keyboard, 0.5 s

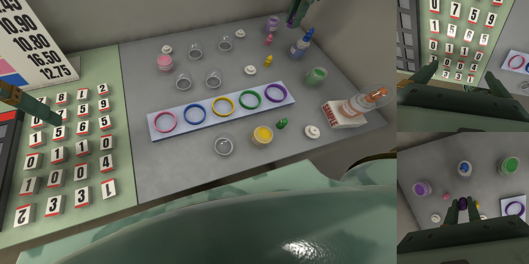R 290 271 490, 17 99 4, 29 -1 -96, 21. L -315 228 107, 0 100 1, 96 0 29, 110. Base. Camera 1192, 0 92 40, 100 0 0

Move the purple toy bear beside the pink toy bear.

R> a43 f35 w18 x10
